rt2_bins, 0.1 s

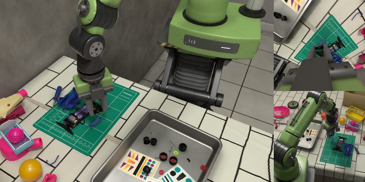R 418 -231 83, -1 1 -100, 66 -75 -1, 28. Camera 863 32 630, -69 -22 -69, -32 95 1

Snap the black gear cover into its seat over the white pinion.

0 132 112 126 129 129 151 255
